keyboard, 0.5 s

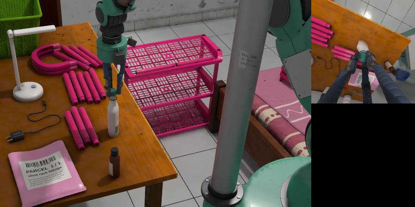R -113 941 1347, 0 100 -1, 100 0 -6, 28. Camera 1131, 2 59 80, 100 -4 0

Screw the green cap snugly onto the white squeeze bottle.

> f6 x10
